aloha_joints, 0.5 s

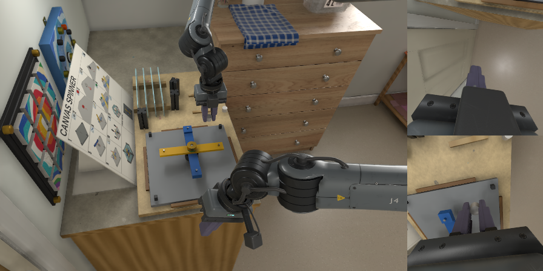R joints 21 40 -80 104 -54 -55 40, 200 -150 914, -1 0 -100, -100 1 1, 19. L joints -31 31 -18 116 -4 -57 -51, 294 251 966, 38 0 -93, -93 1 -38, 0. Torso joints 785. Base. Camera 373 506 1572, -16 -65 -74, -98 19 4
[-0.537, 0.546, -0.322, 2.018, -0.078, -0.989, -0.888, 0.00, 0.364, 0.694, -1.400, 1.819, -0.934, -0.965, 0.702, 0.20, 0.785, 0.000, 0.000, 0.000]

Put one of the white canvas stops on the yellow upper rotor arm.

[-0.535, 0.545, -0.322, 2.015, -0.078, -0.987, -0.888, 0.00, 0.534, 0.428, -1.267, 1.607, -1.313, -0.903, 0.909, 0.00, 0.786, 0.000, 0.000, 0.000]
